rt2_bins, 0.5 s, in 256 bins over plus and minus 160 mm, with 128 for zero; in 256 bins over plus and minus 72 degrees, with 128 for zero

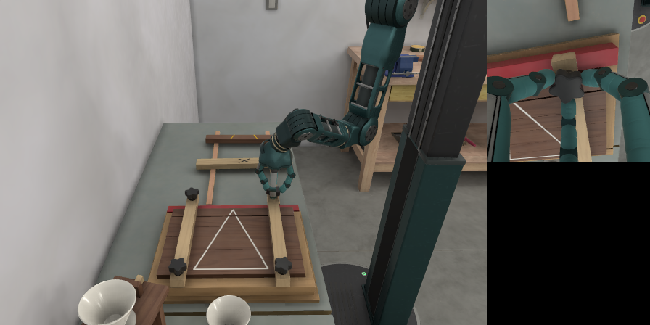R 362 162 110, 1 1 -100, -82 58 0, 34, tips 0 -26 152, 21 12 153, -22 13 152. Base. Camera 380 1050 739, 7 -85 -52, -100 -8 -1

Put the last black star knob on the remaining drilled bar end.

0 128 128 128 128 128 128 149 128 116 128 140 135 128 118 134 128 128 128 128
